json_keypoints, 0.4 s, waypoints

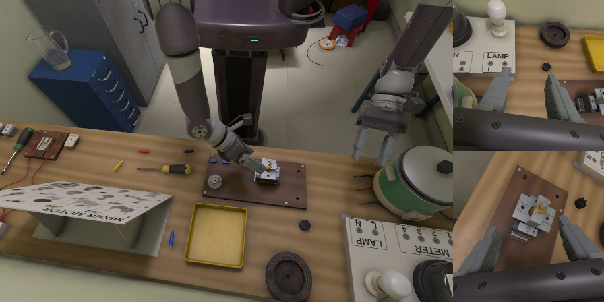R 412 106 122, 0 68 -74, 81 43 40, 83. L 427 388 226, 77 -13 -62, -17 -99 -1, 50. Base. Camera 739 89 738, -49 -10 -87, -14 99 -4
{"right": {"points": [411.7, 25.2, 209.8, 370.8, 84.1, 100.9, 453.4, 128.7, 142.2]}, "left": {"points": [334.5, 403.8, 300.9, 421.0, 353.9, 225.8, 433.0, 422.5, 226.3]}, "base": [0.0, 0.0, 0.000]}

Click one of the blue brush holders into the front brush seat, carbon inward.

{"right": {"points": [403.8, 18.2, 221.1, 389.9, 38.6, 92.9, 416.7, 123.1, 144.5]}, "left": {"points": [334.6, 403.9, 300.9, 421.1, 354.0, 225.8, 433.0, 422.6, 226.3]}}
